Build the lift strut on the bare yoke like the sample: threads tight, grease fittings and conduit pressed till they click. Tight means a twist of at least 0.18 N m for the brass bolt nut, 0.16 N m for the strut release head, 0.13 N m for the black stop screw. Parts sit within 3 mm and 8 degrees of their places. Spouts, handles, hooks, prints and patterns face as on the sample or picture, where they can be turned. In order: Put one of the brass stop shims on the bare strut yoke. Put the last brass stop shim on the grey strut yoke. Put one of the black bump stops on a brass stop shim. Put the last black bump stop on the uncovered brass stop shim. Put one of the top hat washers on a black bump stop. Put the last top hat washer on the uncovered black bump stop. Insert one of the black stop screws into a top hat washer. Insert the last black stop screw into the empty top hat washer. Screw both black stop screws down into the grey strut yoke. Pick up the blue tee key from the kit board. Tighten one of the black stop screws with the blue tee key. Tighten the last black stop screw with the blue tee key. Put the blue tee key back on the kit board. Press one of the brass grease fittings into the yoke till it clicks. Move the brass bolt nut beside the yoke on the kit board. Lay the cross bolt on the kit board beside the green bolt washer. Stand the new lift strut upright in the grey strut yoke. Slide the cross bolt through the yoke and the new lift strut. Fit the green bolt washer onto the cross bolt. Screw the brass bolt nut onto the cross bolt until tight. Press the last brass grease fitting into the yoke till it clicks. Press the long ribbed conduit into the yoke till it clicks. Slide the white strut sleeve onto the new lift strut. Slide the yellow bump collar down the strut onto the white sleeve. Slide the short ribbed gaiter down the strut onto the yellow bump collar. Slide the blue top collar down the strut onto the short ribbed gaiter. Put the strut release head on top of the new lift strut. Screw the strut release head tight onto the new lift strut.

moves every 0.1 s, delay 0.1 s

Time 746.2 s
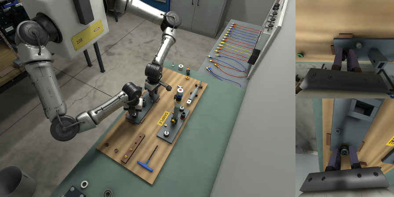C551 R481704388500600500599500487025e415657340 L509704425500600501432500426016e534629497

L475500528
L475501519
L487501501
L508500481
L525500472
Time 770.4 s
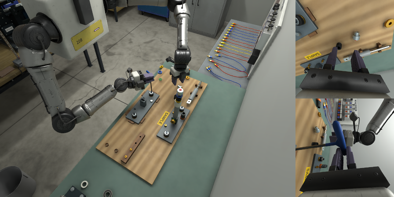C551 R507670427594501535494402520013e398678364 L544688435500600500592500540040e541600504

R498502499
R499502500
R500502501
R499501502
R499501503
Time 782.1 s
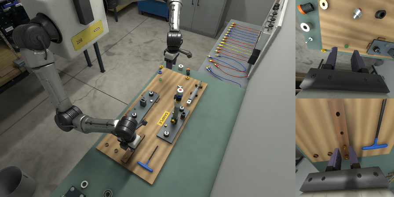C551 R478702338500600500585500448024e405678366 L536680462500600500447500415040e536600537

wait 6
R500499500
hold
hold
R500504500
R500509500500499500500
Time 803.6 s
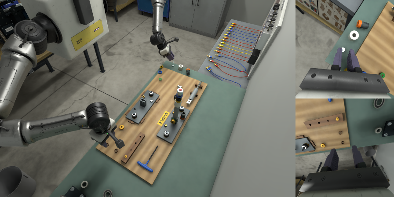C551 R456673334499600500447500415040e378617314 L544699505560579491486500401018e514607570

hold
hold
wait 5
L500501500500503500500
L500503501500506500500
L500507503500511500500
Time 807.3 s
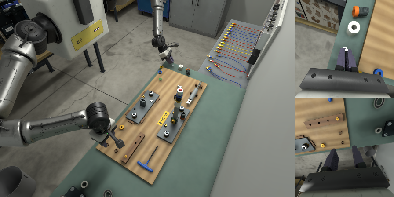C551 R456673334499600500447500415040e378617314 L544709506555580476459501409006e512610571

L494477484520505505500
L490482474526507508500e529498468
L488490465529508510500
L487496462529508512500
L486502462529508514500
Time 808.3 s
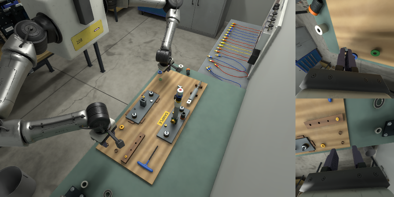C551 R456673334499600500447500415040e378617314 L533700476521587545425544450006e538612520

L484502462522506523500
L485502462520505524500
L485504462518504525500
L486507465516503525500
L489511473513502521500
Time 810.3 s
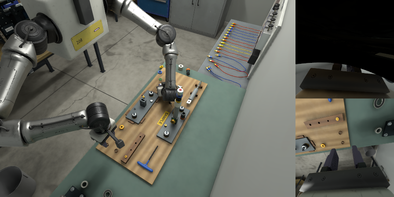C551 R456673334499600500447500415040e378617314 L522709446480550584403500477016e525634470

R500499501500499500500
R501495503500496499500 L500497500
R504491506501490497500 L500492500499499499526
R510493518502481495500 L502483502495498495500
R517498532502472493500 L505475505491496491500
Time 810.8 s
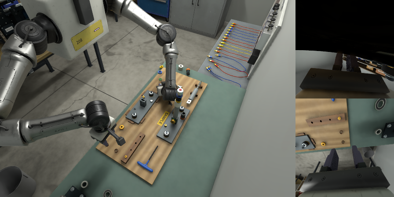C551 R457671335501600501454501411040e378616314 L522708447480551584403501477014e526633471

R521504541502465491500 L511471514486492487500
R523508544501462489494 L516469521482489483500
R523510545500462488500 L518470525480486482500e522460562
R522510545499462488500 L519471525478485483500
R522510544497461487500e526513506 L519471525477484484500
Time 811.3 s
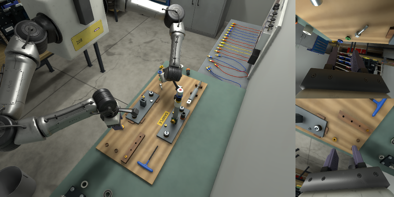C551 R468673356516598508516505401040e388623315 L528693454485576563410517459040e539615495

R523509544496462486500e527513507 L519470525477483486500
R523509544495463485500e528514509 L520470525477482488500
R522509545494463484500 L520471525477482489500
R522509544492463484500 L519476524479484491500
R522510544490464483500 L517483521482486494500
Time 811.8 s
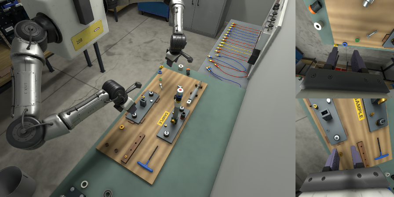C551 R480679380533593518576485437034e403631320 L539676468495598521434512426040e536601534

R523509543489465482500 L511495513488490496500
R522509544488466482500 L505504506493494498500
R522509543487466482500 L501506501
R522509543486467481500
R523508544485468480500e536504521
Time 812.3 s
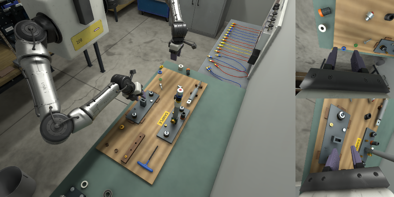C551 R492684405548584525587450502034e420638329 L543673474500600500447500415040e530600550

R522508544484469479500
R522508543483470479500
R522509544482471479500
R522509544481472478500
R522508544480473477500
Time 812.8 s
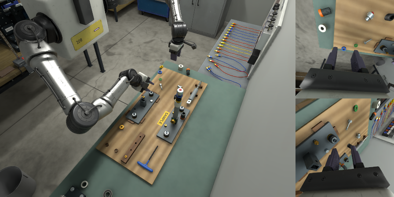C551 R505689429561572533544434562034e440640342 L544674474500600500447500415040e530600550

R522508543479475477500
R522509543478476476500
R522509544477477476500
R521509542477479476500
R519512537478481478500
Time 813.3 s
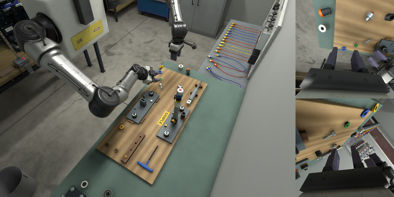C551 R517694453573557539481462591034e457640362 L544674474500600500447500415040e530600550

R514516529481485482500
R508515516488491488500
R502511506493495493500
R500506500497498497500
hold
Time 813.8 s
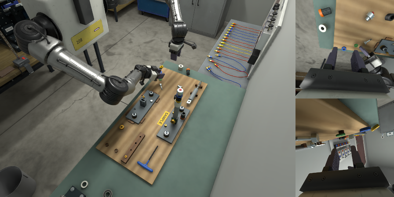C551 R523700466578546542453499588034e463642378 L544674474500600500447500415040e530600550

hold
hold
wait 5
R500504500
R500509501
R500514501
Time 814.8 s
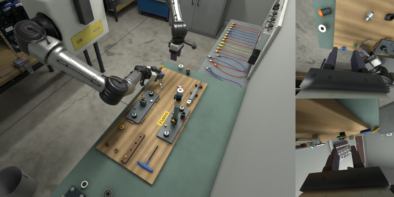C551 R523702466578546542453500588034e463643378 L544674474500600500447500415040e530600550

R500515500
R500512500
R500507500
R500504500
hold
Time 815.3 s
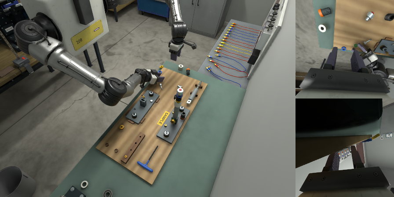C551 R523708466578546542453500588034e460647380 L544674474500600500447500415040e530600550

R500501500
R500500500500500500476
R500500500
hold
hold
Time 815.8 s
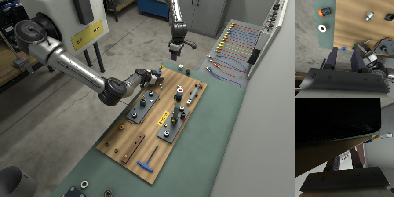C551 R523708466578546542453500588026e460648380 L544674474500600500447500415040e530600550

hold
hold
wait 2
R500496500501501501500 L501495496500504500500
R500492499504504503500 L504493491500510500500
R497487494510509508500e500496490 L512500477500520500500
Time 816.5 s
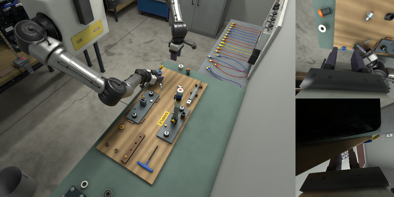C551 R523708466578546542453499588021e460647380 L544673474500600500445500416040e530600550

R492485489516515514500 L518511464500529500497
R486485482521520518500 L522520454500536500500
R482489478524524519500 L524525452500539500500e517510445
R480492476525527519500 L524528452500541500500e513513443
R481494476525528519500 L525528451499542499500e508516444
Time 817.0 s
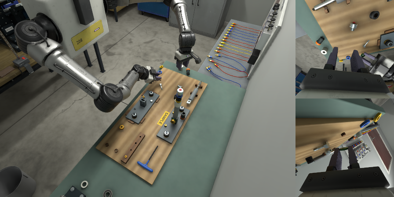C551 R518701459577554534487462591021e455649371 L553680455499600501409500458037e538603529

R481494476525529518500 L524528451499542499500e504518443
R480495476524530516500 L524528453500541499500e499522443
R480494476524531515500 L521530458500537500500e494523447
R481494475523532514500 L517529467500532500500e491522454
R481495476523532513500 L510523481500522499500e492517471
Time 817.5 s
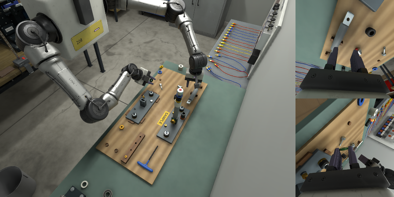C551 R507697446572566521548431554021e438661363 L566695429499600500405499532037e539614498

R480495477522533512500 L504516493499512499500e496511486
R480495477521534511500 L502509500500505499500
R480494476521535510500 L501503501
R481494475521536509500
R481494475520537508500
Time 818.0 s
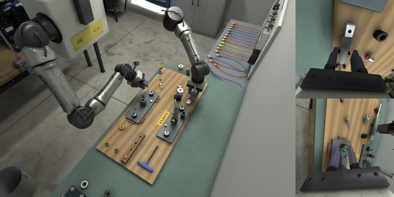C551 R496694432565576507576437483021e419673364 L569702424500600500415500553037e537619489

R480494476518537506500
R480494476517538505500e472514515
R480494476517539504500e474513517
R481494476516539503500
R480494476515539502500
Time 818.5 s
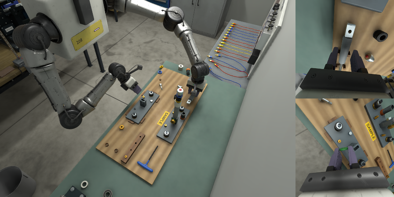C551 R485691418555583493544463418021e402681371 L569702424500600500415500552037e537619489

R480493476515540501500
R480494476514540499500
R481496476512539498500
R483501478510536498500
R486506483508531498500
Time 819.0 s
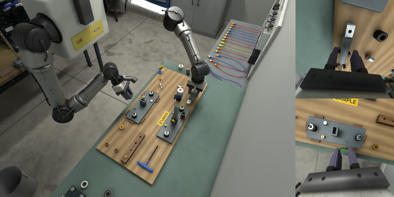C551 R474688405544587479475490404021e388686384 L569702424500600500415500552037e537619489

R492508490505522498500
R497507496503512498500e494500508
R500504499501505499500
hold
hold
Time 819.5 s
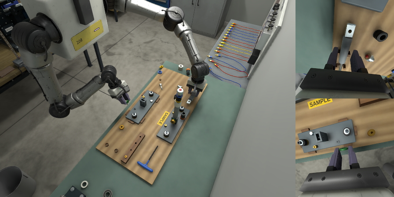C551 R470691400538588473443500418021e382687392 L569702424500600500415500552037e537619489

hold
L500498499497500502500
L500497499495500503500
L499496499491500506500
L498495498487500508500
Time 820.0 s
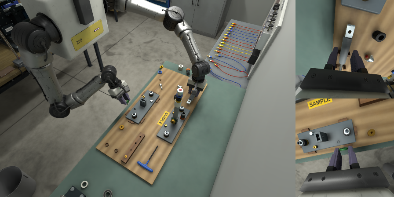C551 R470691400538588473443500418021e382688392 L569701424497600495415500552037e537619491

L498495499486500509500
L499495498485500509500
L499497498485500509500
L499500499486500509500
L498503499490500506500
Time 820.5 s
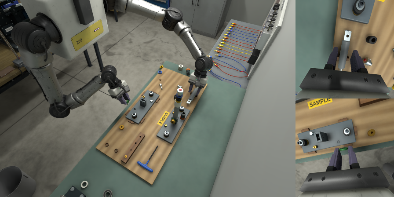C551 R470691400538588473443500418021e382688392 L568699423481593469415500553037e536624500

L499503500494500503500
L500502500
L501501500499500501500
L500500499
hold
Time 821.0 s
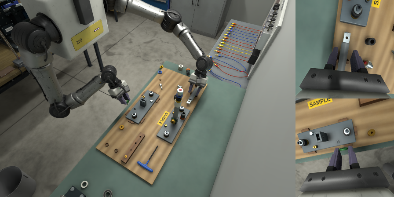C551 R470691400538588473443500418021e382688392 L568700422476589461415500553037e535628502

hold
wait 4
L500506500
L500512500
L499517500
L499519500e497507491
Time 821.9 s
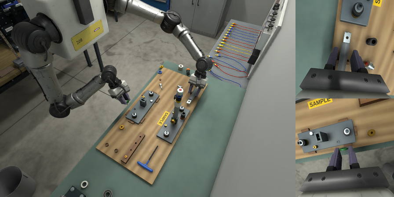C551 R470691400538588473443500418021e382688392 L568703422476589461415500552037e535630501

L500515500
L501509500
L500505500
L499503500
L500501500
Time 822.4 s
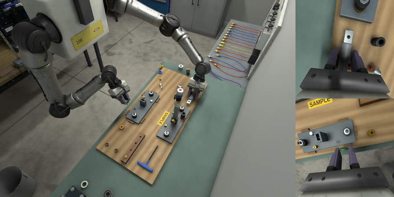C551 R470691400538588473443500418021e382688392 L568709422476589461415500553037e533633498

L500500500500500500477
hold
L500500500
hold
hold
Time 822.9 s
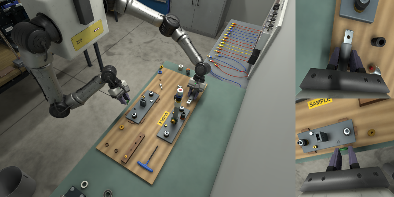C551 R470691400538588473443500418021e382688392 L568710422476589461415500553026e533633498

hold
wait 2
L500497500
L500493500
L500484500498504498500
L498477500495510496500
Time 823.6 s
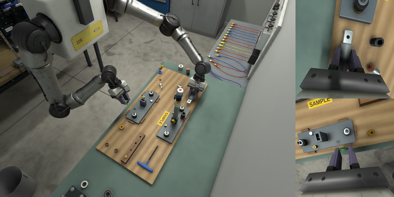C551 R470691400538588473443500418021e382688392 L567708422476589461415500553025e533632499

L489474498491517493500
L477477495487524489500
L468481494484529486500
L465485494482531485500e499500524
L465486493482531483500e498501521
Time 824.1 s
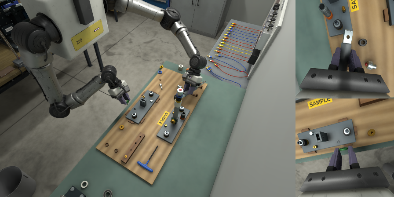C551 R469691400538588473443500418021e382688392 L557696420475584452446529579025e535629510

L465487493482531482500e496503519
L464488493481530481500e495506517
L464488493481529480500e495505516
L464488494481528479500e496505514
L464486493481528477500
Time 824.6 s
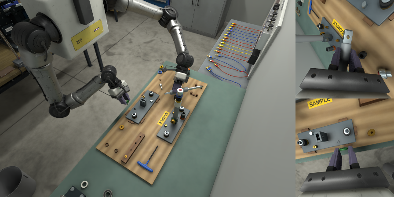C551 R469691400538588473443500418021e382687392 L537690416472574439511565575025e533631520

L464487493481527476500
L464487493480526476500
L465488493480525476500
L465488494481524475500
L465487494481523474500e498503502
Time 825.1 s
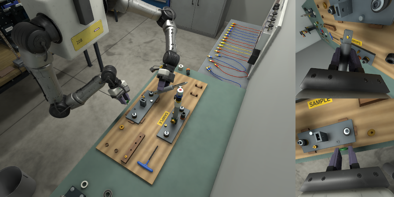C551 R470691400538588473443500418021e382688392 L519683413471564429565568534025e530634525

L464487493480522473500e498503500
L464488493480521472500e499502498
L464490494481520472500e503497493
L468496494483517475500e503498492
L475502495486513480500e500504492
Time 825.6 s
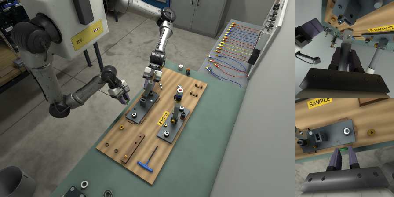C551 R469691400538588473443500418021e382688392 L498677409470551419595521478025e530635525

L484506498490509486500e499504495
L494507500495505492500e501500497
L501504500498502497500
L502501500
hold
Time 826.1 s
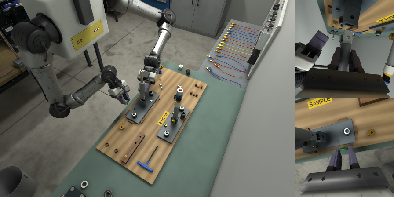C551 R470691400538588473443500418021e382688392 L493680408470546417594500466025e530636522

hold
hold
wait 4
L500500500499501500500
L499502500499503500500
L499502500499504501500
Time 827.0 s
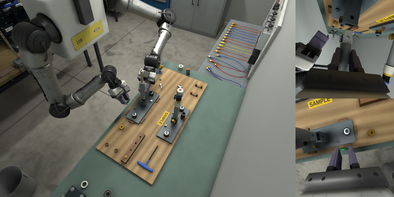C551 R470691400538588473443500418021e382688392 L493680408469546417594500465025e530636522

L500502500499504501500
L501504501500504500500
L500505501
L500505500
L500505500
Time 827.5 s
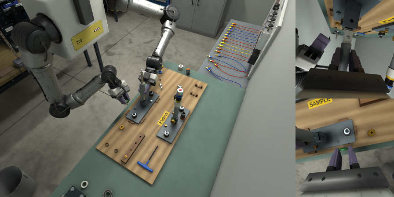C551 R470691400538588473443500418021e382688392 L492682408463545418591500459025e535628517

L500505500
L500505500
L500499500
hold
hold
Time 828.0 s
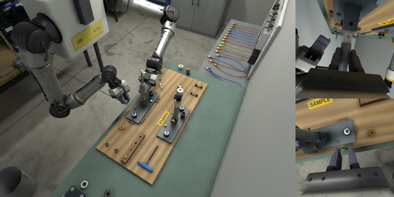C551 R470691400538588473443500418021e382688392 L493683409463545418591500459025e534628516

hold
hold
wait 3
L500501500
L500503500
L500505500
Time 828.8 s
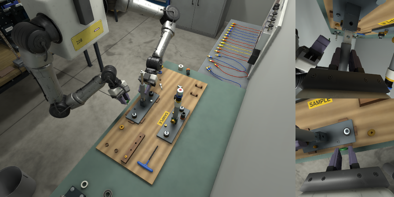C551 R470691400538588473443500418021e382688392 L492683409463545418591500459025e534628516

L500499500
hold
L500499500500500500500
L500500500
hold
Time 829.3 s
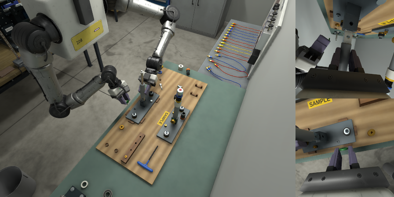C551 R470691400538588473443500418021e382688392 L492683409463545418591500459025e534628516

hold
hold
L499499499500496500500
L499500499500493499500e485529516
L499503500500494499500
L500504500
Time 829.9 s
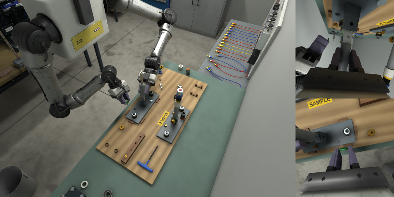C551 R469691400538588473443500418021e382688392 L492683408469545416594499465025e531635520

L501503499
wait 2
L500499500
hold
L500500500
L500501500e501497498
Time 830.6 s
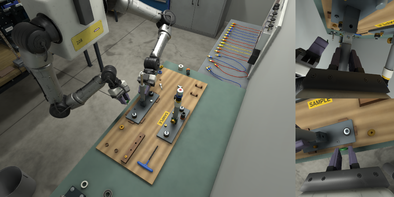C551 R470691400538588473443500418021e382688392 L492684408470546416594499466025e530637521

L500503500e502497497
L500506499e501500497
L500508499e499502497
L500508500e499502498
L500508500e499503498
